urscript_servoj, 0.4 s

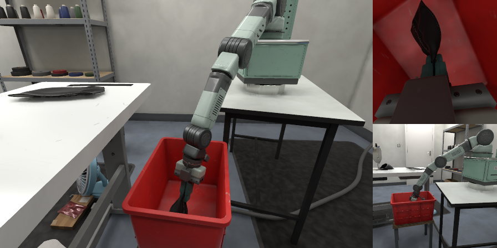R joints 33 114 -7 32 15 16 -18, 486 -372 433, 24 -17 -95, -43 -90 5, 8. Camera 1005 -338 944, -91 -5 -40, -6 100 0
servoj([0.5738, 1.9941, -0.1139, 0.5672, 0.2631, 0.2855, -0.3135])
rq_move(234)

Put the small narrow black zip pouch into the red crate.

servoj([0.5737, 2.0297, -0.1257, 0.5058, 0.2622, 0.3076, -0.2996])
rq_move(238)
